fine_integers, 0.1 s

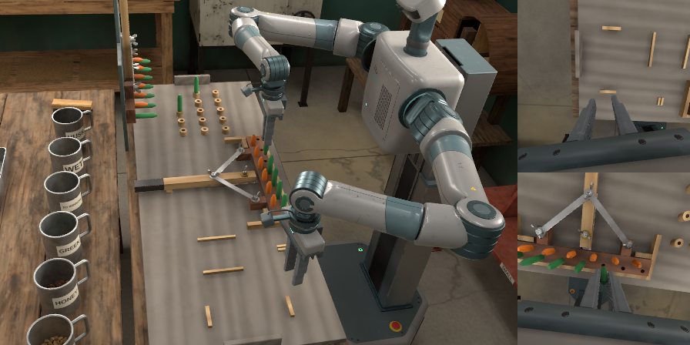R 448 -64 137, 0 -1 -100, 0 -100 1, 15. L 517 514 180, 0 -1 -100, 19 -98 1, 34. Base. Camera 861 1321 1204, -21 -74 -64, -97 21 8
44752,-6387,13686,31365,-68,-37,1531,51724,51381,18010,31211,2971,-7,3412,0,0,0

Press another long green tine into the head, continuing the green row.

44673,-6184,13307,31409,-61,-10,32,51703,51397,18008,31202,2969,-11,3412,10,8,-2
